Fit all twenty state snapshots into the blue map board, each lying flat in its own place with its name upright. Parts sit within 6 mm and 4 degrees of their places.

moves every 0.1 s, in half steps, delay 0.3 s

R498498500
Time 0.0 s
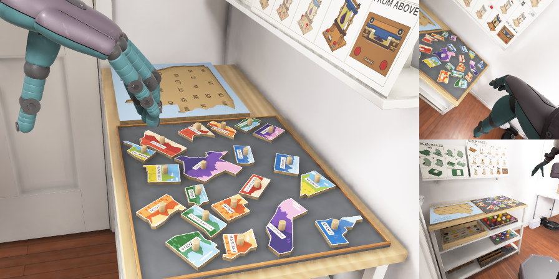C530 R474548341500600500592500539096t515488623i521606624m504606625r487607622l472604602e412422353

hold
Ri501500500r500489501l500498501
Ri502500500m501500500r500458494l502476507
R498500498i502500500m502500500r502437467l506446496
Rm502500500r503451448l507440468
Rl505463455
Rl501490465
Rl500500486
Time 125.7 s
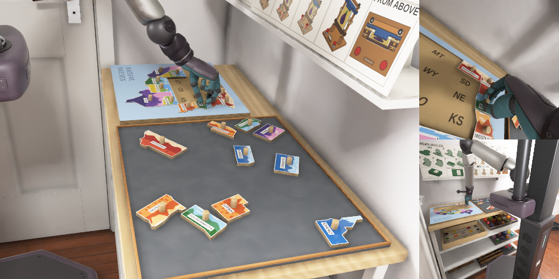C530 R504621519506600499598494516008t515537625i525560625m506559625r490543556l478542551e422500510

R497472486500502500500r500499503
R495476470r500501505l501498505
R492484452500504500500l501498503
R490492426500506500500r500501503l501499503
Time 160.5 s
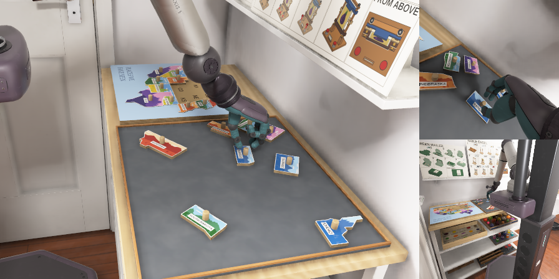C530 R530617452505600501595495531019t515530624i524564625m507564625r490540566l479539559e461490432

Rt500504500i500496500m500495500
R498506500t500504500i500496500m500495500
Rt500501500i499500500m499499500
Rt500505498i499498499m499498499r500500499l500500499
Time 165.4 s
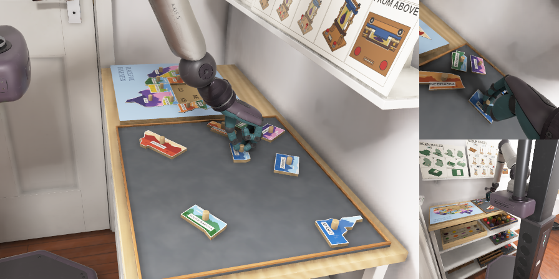C530 R528621456505600501595495532004t515536624i524555625m506556625r490540564l479539558e463492437

R498462504i499495498r500500497l500500498
R495460510r500500497l500500498
R485468525
R476476543500498500500t501509498r500501497l500501498
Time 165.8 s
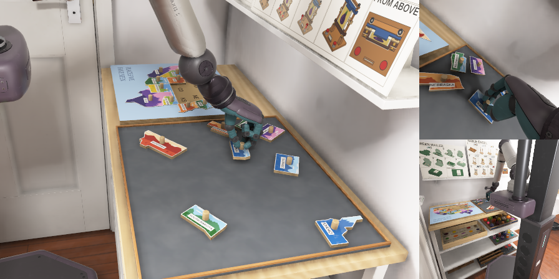C530 R528619456505600501595495532004t515536624i524554626m506556625r490540561l479540555e462490437

R463488568500496500500
R454494586500494500500
R443498605500492500500i499496499r499501499l500501498
R438498613500492500500
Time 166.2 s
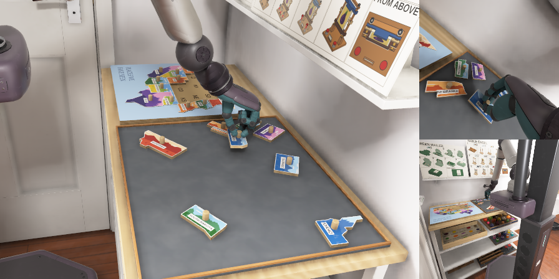C530 R524614463505600501594495533004t515536624i524554625m506556625r491541558l479541553e458485442

R436498617500492500500
R434500617500492500500r500502499
R436498619500492500500
R436500617500492500500
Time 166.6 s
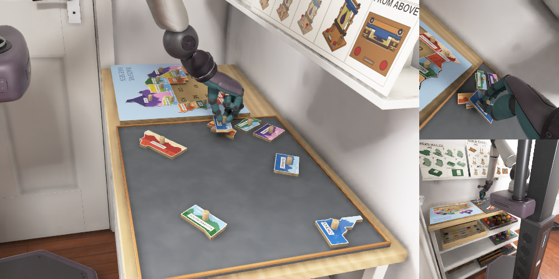C530 R514614482505600502593495537003t515536624i524554625m506556625r490541557l478542551e453483460

R440498613500492500500
R443500605500492500500
R449498595500492500500
R454498584500494500500
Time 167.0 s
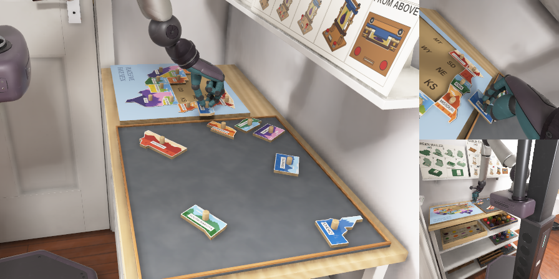C530 R503614503505600502591495542003t515536624i524554625m506556625r490543556l478542551e444483478

R460500572500494500500
R465502562
R471508552502496500500
R476510543
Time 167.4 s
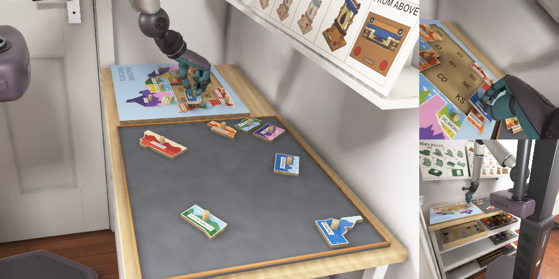C530 R495614519505600502589495545003t515536624i524554625m506556625r490543556l478542551e434484489

R482514531
R487516521500498500500
R493514510
R496508502
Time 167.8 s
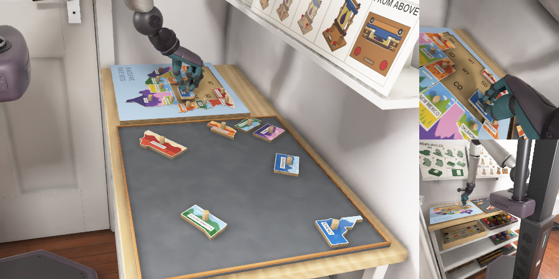C530 R490616527505600502588495547003t515536624i524554625m506556625r490543556l478542551e430486495

hold
hold
hold
hold
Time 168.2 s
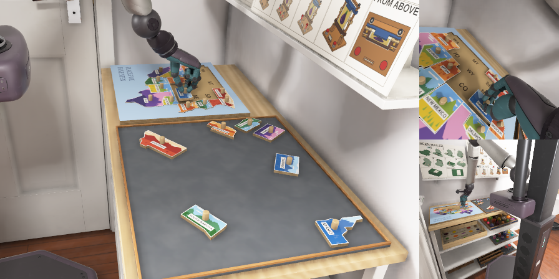C530 R489618529505600502588495548003t515536624i524554625m506556625r490543556l478542551e429488497

hold
hold
R500498496
hold
hold
R500498498
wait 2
R500502498500494502500
R500506496502490502500
R500510496
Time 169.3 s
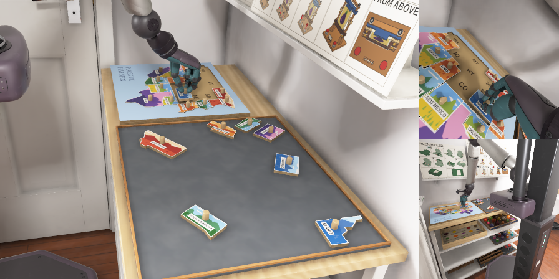C530 R490618529505600502588495548003t515536624i524554625m506556625r490543556l478542551e430488497

R498512496
R496512494
R498508492
R500506490
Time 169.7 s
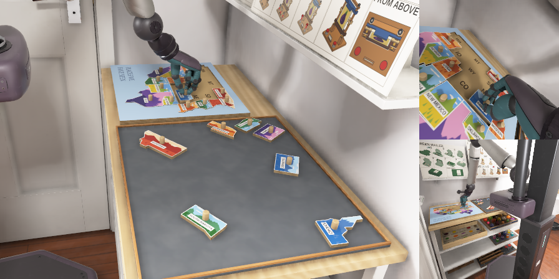C530 R490619528503600503586495551003t515536624i524554625m506556625r490543556l478542551e434488495

R500504492
R498502494
hold
hold
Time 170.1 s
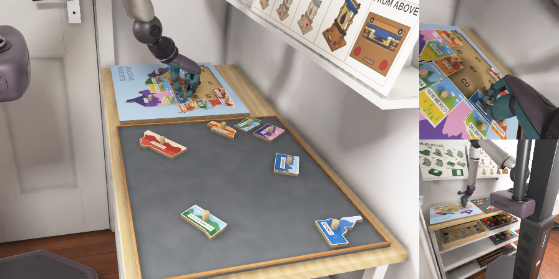C530 R490621528504600503586495551003t516537624i524554625m506556625r490543556l478542551e435489495

hold
Rt500504499i499498499m500498499
R500498496t500499500i500499500m500499500
R500496496t500498500i500502500m500502500
R500494496t500496500i500504500m500504500
R498488498t500493500i500510500m500508500r500499502l500499501
R500480498i500509500m500507500r500497503l501497503
R502474496t500497500i500505500m500504500r500499505l501498505
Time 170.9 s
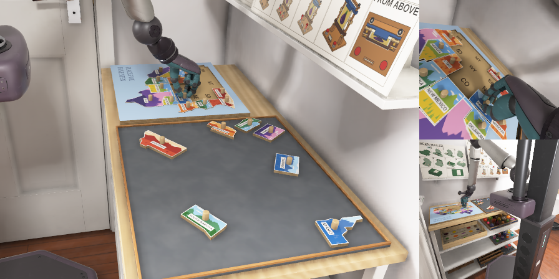C530 R489621527503600503586496551008t516534624i524556626m506558626r490543556l478542551e435489494

R507474490r500499503
R517478475500502500500r500500502l500500502
R528484461500504500500r500500502l500500503
R545490440500508500500r500500502
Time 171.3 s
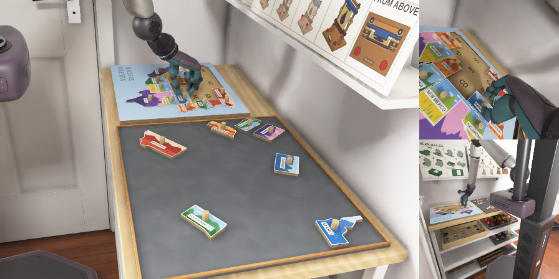C530 R490617527504600503586495551021t516529624i524564626m506565626r490541561l479539555e434486493

R558496421500510500500r500500502l500500503
R571498406500512500500r500500502
R579498398500512500500r500500502
R581498394500512500500r500500502
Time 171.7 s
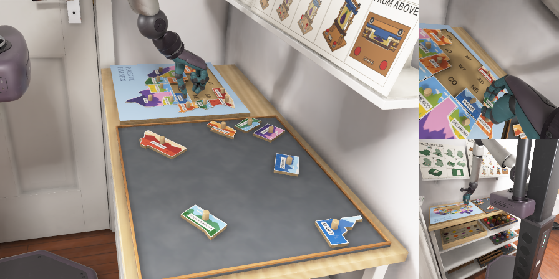C530 R497615518504600503588495548021t516529624i524564626m506565626r490541563l478539558e439485486

R583498392500512500500e554508421
R583498392500514498500r500499501e550510421
R581498392500514498500e548512418
R581498392500514498500e546514412
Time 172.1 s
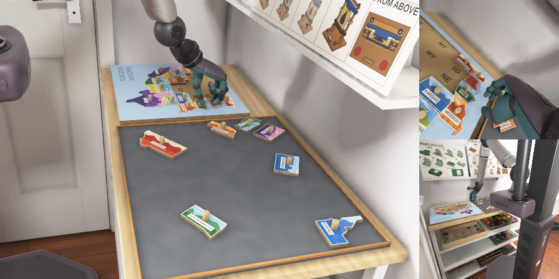C530 R511615500504600502591496541021t516529624i524564626m506565626r490541565l478539559e450485472

R581498392500512500500e543518408
R583498392500512500500e539522406
R581498394500514500500e535526404
R577498398500514500500e530528408
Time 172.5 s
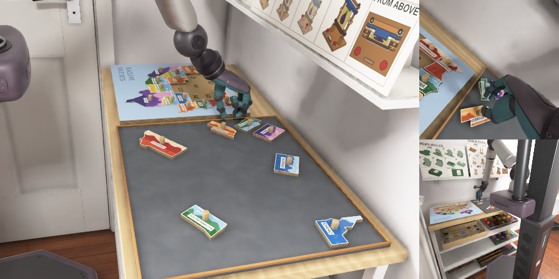C530 R524615484505600502594495535021t516529624i524564626m506565626r490540566l478539559e456487461

R571498406500512498500
R564498415500510498500
R558498423500508498500
R551498433500508500500
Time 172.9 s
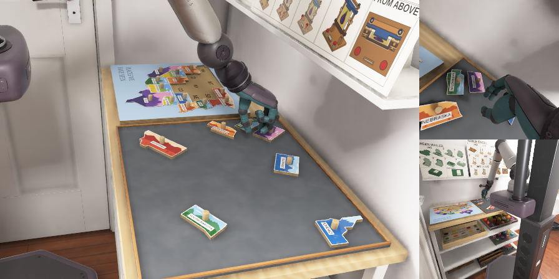C530 R540615463504600501596496526021t516529624i524564626m506565626r490540566l478539559e463492441

R543500442500508500500
R536502452
R528506461500504498500
R521508471500504498500
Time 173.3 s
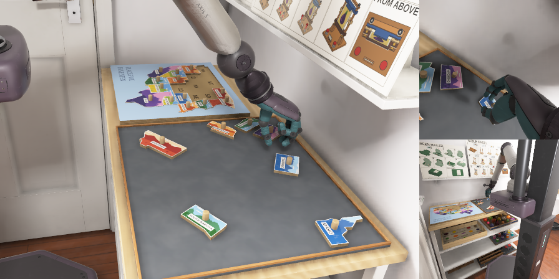C530 R549615451504600501598495521020t516529624i524564626m506565626r490540566l478539559e466497429

R513510479
hold
R502502496
hold
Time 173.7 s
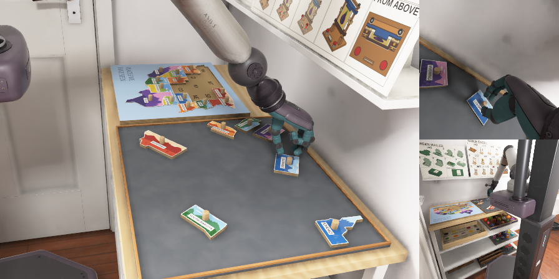C530 R553617445505600501598495519020t516529624i524564626m506565626r490540566l478539559e467500425

hold
R498498500
hold
hold
R496498502
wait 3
R498508500t499505500i499494500m500494500
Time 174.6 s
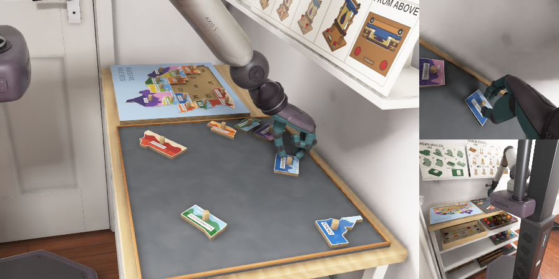C530 R554617445505600501598495519020t516529624i524564626m506565626r490540566l478539559e467501424

R498518500
R498524500t500505500i500494500m500494500
R498520500t500504500i500494500m500494500
R500510500t500504500i500494500m500494500
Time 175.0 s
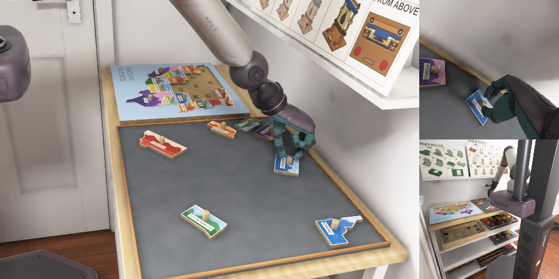C530 R554619445505600501598495519013t515533624i524560626m506560626r490540566l478539559e468502424

R498504500t500502500i500494499m500494499
Rt500504499i499498499m500498499
Rt501509497i499497498m500498498r500501498l501500498
Rt501512496i499496498m500497497r500500497
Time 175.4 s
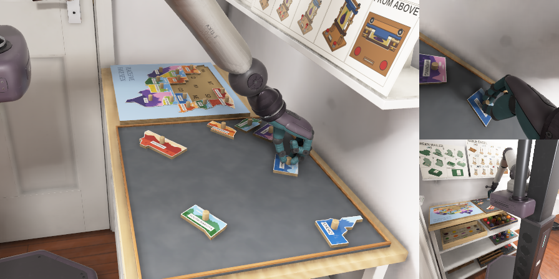C530 R554621445505600501598495519005t515534625i524554626m506555626r490540566l478539559e469504425

R498498500t501510496r500500497l501501497
R500486500t501510497i499494498m499494498r500500497
R498474500r500500497l500500498
R496462502r500500497l500500498
R492460508
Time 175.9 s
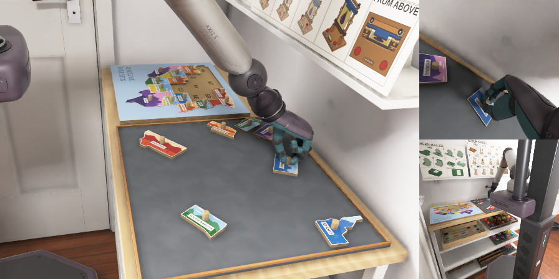C530 R554621445505600501598495519004t515537624i524555625m507556625r490540563l479540556e468504425

R483466523500498500500r500500497l500501498
R474476539500494500500
R459486560500492500500r500501498l500501498
R448494577500490500500
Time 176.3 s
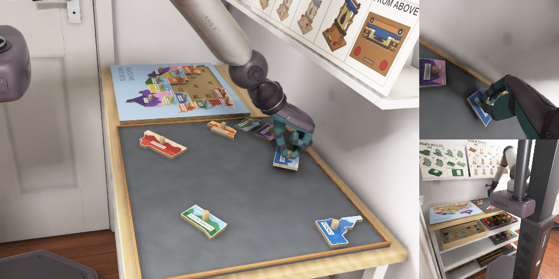C530 R554616445505600501598495519003t515537624i524554625m506555625r490540560l479540554e467500425

R437498593500488502500
R431498602500486500500r499501499l500501499
R429498604500484500500
R427498606500486500500
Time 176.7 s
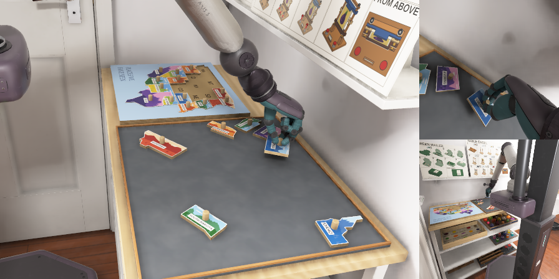C530 R546614456505600501597495524003t515537624i524554625m506555626r491541557l478541552e464493435

R427498606500486500500r500501499
R427498606500486502500
R427498606500486500500
R427500604500486500500
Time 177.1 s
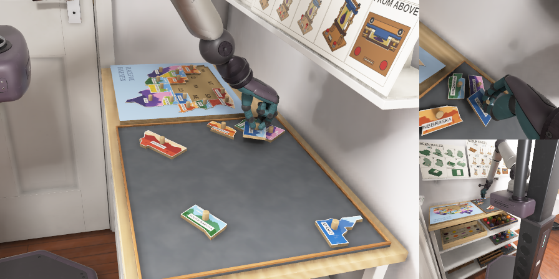C530 R534614475505600501594495532003t515537624i524554625m506555626r490542557l478542551e460489451

R427500606500486500500
R429498604500486500500
R429498604500484500500
R429498606500484500500
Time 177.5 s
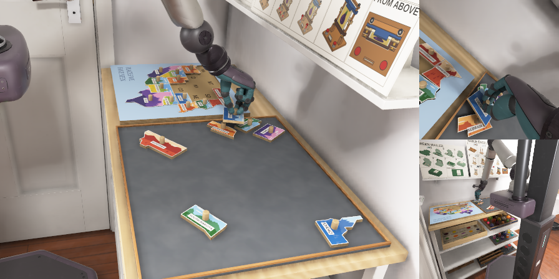C530 R523614491505600502592495539003t515537624i524554625m506555626r490542556l478542551e455487463

R427500604500486500500
R427500604500486500500
R431500598500486500500
R436498591500488500500
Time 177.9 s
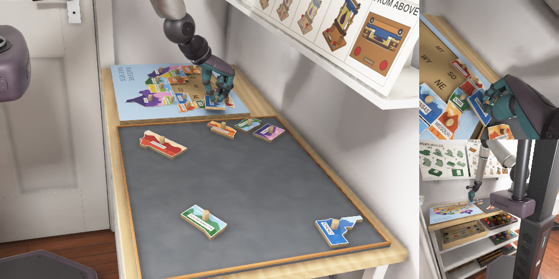C530 R509614512505600502587495549003t515537624i524554625m506555626r490542556l478542551e445486480

R444498583502490500500
R448498575502490500500
R455500564500490500500
R461500556500492500500
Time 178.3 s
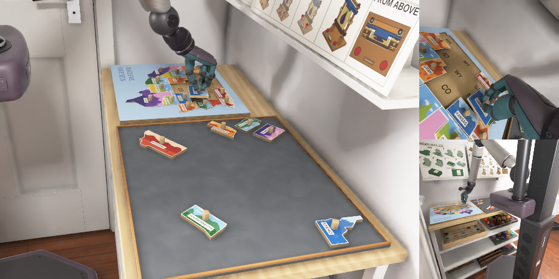C530 R499614528504600502584495555003t515537624i524554625m506555626r490542556l478542551e438486489

R468506546500494500500
R474510535500494500500
R479514527
R485514519
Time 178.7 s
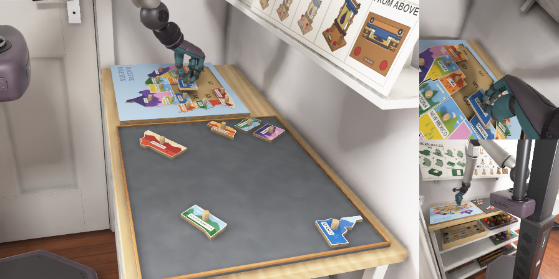C530 R490614542504600503580495560003t515537624i524554625m506555626r490542556l478542551e429488497

R490512508
R496508502
hold
R500500498
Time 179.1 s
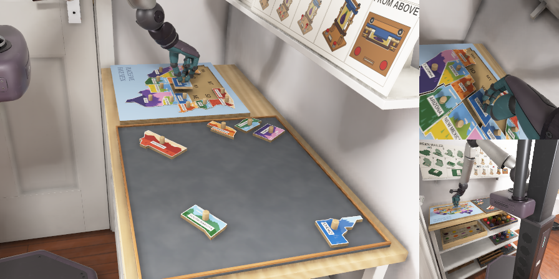C530 R486617547504600502579495562003t515537624i524554625m506555626r490542556l478542551e427491501

hold
hold
hold
hold
R500498496
